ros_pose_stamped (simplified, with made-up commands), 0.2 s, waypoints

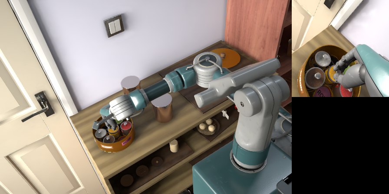R 574 172 68, 8 1 -100, 99 15 8, 4, tips 15 35 124, 24 52 126, 6 57 126, -10 42 58, -21 41 52. Base. Camera -173 320 900, 67 -28 -69, -51 -85 -14
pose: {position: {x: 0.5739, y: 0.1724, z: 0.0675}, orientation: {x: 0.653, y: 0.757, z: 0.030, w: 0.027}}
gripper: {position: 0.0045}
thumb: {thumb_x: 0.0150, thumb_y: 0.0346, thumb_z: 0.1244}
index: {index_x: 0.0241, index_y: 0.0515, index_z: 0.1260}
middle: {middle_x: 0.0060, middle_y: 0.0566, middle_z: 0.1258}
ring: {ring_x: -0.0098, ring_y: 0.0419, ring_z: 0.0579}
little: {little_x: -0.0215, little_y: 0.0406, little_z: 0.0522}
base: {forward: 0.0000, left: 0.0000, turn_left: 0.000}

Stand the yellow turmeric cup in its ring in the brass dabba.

pose: {position: {x: 0.5729, y: 0.1721, z: 0.0624}, orientation: {x: 0.653, y: 0.757, z: 0.030, w: 0.026}}
gripper: {position: 0.0000}
thumb: {thumb_x: 0.0163, thumb_y: 0.0413, thumb_z: 0.1225}
index: {index_x: 0.0230, index_y: 0.0477, index_z: 0.1247}
middle: {middle_x: 0.0058, middle_y: 0.0512, middle_z: 0.1233}
ring: {ring_x: -0.0099, ring_y: 0.0422, ring_z: 0.0583}
little: {little_x: -0.0212, little_y: 0.0406, little_z: 0.0521}
base: {forward: 0.0000, left: -0.0001, turn_left: 0.000}
